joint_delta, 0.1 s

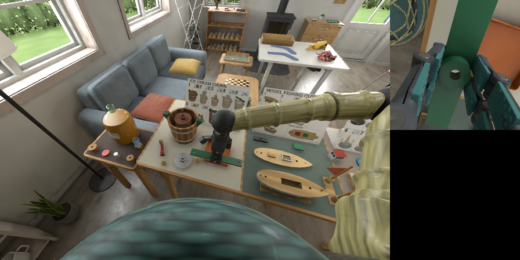R joints 96 45 73 136 84 78 16, 491 -93 941, 1 0 -100, 97 -25 0, 36. Torso joints 694. Base. Head 1 49. Camera 128 0 1539, 66 1 -75, 2 -100 0

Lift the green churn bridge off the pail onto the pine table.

R452509460510420477517464 T504 B500500500
